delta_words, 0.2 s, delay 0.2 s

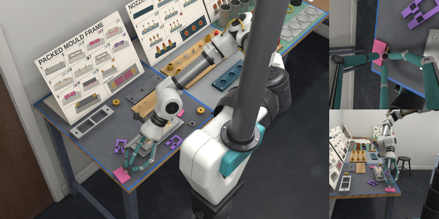R -118 1349 832, -49 78 -38, 76 60 25, 23, tips 0 -18 200, 15 9 200, -15 9 199. Base. Camera 2182, 0 78 63, 100 -1 0

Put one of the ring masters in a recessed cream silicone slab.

R left 8 down 14 near 5 tipaway 1 ccw 1 open 1t500500500i500500500m500500500 B500500500
